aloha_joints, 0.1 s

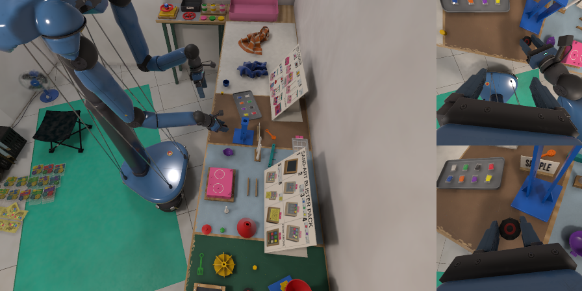R joints -21 6 70 13 -34 162, 559 5 59, 58 35 -74, 52 -85 0, 45. L joints -13 -3 123 8 -105 -163, 437 111 242, 21 -20 -96, 0 -98 20, 94. Torso joints 831. Base. Camera 621 -864 1191, -6 54 -84, 100 8 -3
[-0.229, -0.048, 2.140, 0.143, -1.837, -2.838, 1.00, -0.371, 0.097, 1.224, 0.222, -0.592, 2.832, 0.48, 0.831, 0.000, 0.000, 0.000]

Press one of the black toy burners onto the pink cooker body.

[-0.229, -0.047, 2.139, 0.143, -1.836, -2.838, 1.00, -0.274, 0.030, 1.368, 0.235, -0.677, 2.806, 0.37, 0.831, 0.000, 0.000, 0.000]
